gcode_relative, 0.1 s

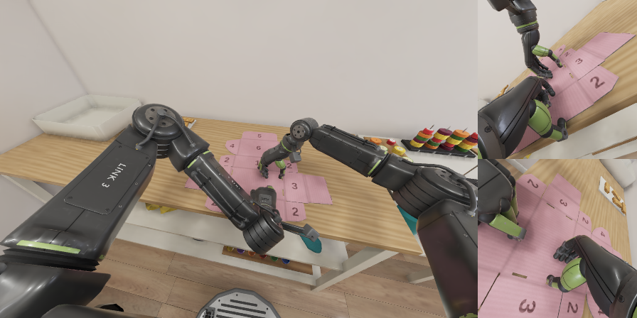R 530 -64 22, -4 -21 -98, 17 96 -21, 39, tips 15 19 124, 21 71 125, 4 74 125, -12 76 122, -28 78 109. L 391 -41 10, 25 -1 -97, -97 5 -25, 34, tips 15 -13 109, 15 -80 110, 6 -44 74, -10 -40 66, -21 -39 59. Base. Head 8 43. Camera 102 11 495, 72 10 -68, 14 -99 0

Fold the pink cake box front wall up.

T1 G91 G1 X0.0 Y-0.4 Z-0.1 A0.0 B0.0 C0.0 S48.6
T1 M100 (index) 0.9 2.0 -0.6
T2 G91 G1 X-0.5 Y0.2 Z-1.6 A0.0 B0.0 C0.0 S33.4
